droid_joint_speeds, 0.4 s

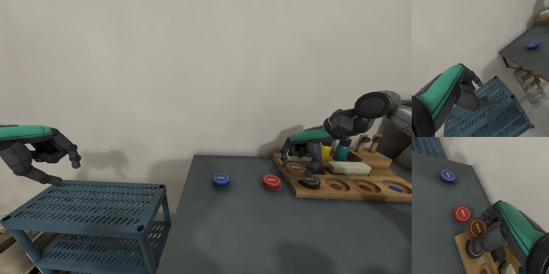R joints 87 52 -52 94 84 -78 -4, 601 -206 79, 0 0 -100, 76 65 1, 32, tips 15 14 124, 15 78 126, 7 45 63, -10 43 56, -22 42 51. L joints 90 112 -49 132 104 -55 19, 432 328 160, 23 -15 -96, -95 16 -25, 14, tips 15 -26 124, 15 -68 125, 6 -43 74, -10 -40 66, -21 -39 60. Torso joints 158. Base. Head 6 10. Camera 204 10 342, 91 10 -40, 10 -99 -3

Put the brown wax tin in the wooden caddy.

[-0.10, 0.25, 0.16, -0.20, 0.21, -0.04, -0.44, 0.82, 0.000, 0.000, 0.000, 0.000, 0.000, 0.000, 0.000, 0.000, 0.000, 0.000, 0.000, 0.000, 0.000, 0.000, 0.000, 0.00, 0.00, 0.00, 0.00, 0.00, 0.00, 0.00, 0.85, 0.000, 0.000, 0.000, 0.000, 0.000, 0.000, 0.000, 0.000, 0.000, 0.000, 0.000, 0.000, 0.000, 0.000, 0.000, 0.000, 0.000, 0.000, 0.000, 0.00, 0.00]
